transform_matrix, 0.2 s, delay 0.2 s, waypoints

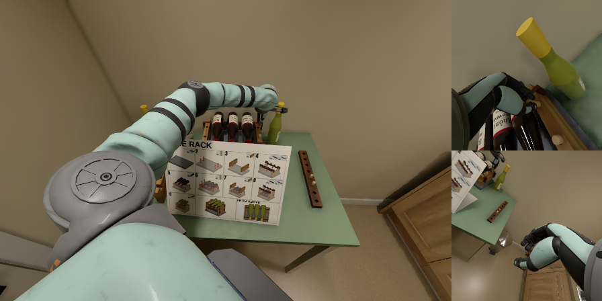R 344 -257 352, 0 0 -100, 92 38 0, 26, tips 12 20 105, 20 59 105, 6 59 105. L 647 362 152, -2 -1 -100, -78 -63 2, 4, tips 13 -30 104, 19 -46 105, 5 -47 106. Base. Head 42 46. Camera 66 54 640, 50 46 -73, 67 -75 -2
right matrix: -0.381 0.925 -0.001 0.344 0.925 0.381 -0.003 -0.257 -0.002 -0.002 -1.000 0.352; gripper: 0.026; thumb: 0.012 0.020 0.105; index: 0.020 0.059 0.105; middle: 0.006 0.059 0.105
left matrix: 0.628 -0.778 -0.018 0.647 -0.778 -0.628 -0.010 0.362 -0.004 0.020 -1.000 0.152; gripper: 0.004; thumb: 0.013 -0.030 0.104; index: 0.019 -0.046 0.105; middle: 0.005 -0.047 0.106
base: 0.000 0.000 0.000
head: 0.728 0.800

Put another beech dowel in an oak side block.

right matrix: -0.381 0.925 -0.001 0.344 0.925 0.381 -0.002 -0.257 -0.002 -0.002 -1.000 0.352; thumb: 0.013 0.020 0.105; middle: 0.005 0.059 0.105
left matrix: 0.630 -0.777 -0.015 0.647 -0.777 -0.630 -0.007 0.370 -0.004 0.016 -1.000 0.144; gripper: 0.000; thumb: 0.013 -0.040 0.101; index: 0.019 -0.042 0.103; middle: 0.004 -0.040 0.102
base: 0.000 0.000 -0.001
head: 0.727 0.800
